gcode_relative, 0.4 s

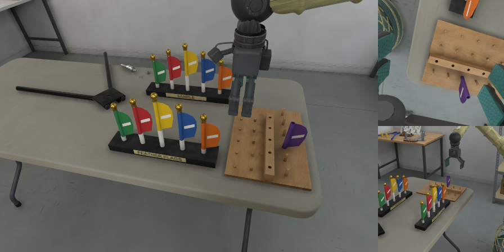R 614 -193 1046, 1 -1 -100, 75 -66 1, 112. Camera 235 129 1394, 68 -31 -66, -45 -89 -5

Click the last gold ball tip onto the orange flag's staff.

M2
